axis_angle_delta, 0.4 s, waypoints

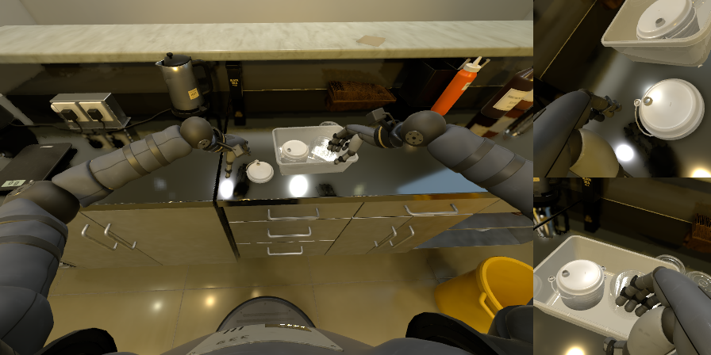R 541 -226 108, -1 47 -88, 100 4 1, 41, tips 15 19 124, 21 75 125, 4 75 125, -12 76 122, -27 78 109. L 577 77 40, 1 0 -100, -85 53 -1, 96, tips 15 12 123, 21 -106 124, 4 -106 125, -13 -107 122, -28 -104 102. Camera 126 -2 519, 63 -2 -78, -4 -100 0

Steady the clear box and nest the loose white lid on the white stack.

right position: 0.0 0.0 0.0; gripper: 4.2; thumb: -0.1 0.0 0.1; index: 0.0 0.0 0.0; middle: 0.0 0.0 0.0; ring: 0.0 0.0 0.0; little: 0.0 0.0 0.0
left position: -0.8 -4.6 0.0; rotation: 0.97 0.26 0.00 0.1
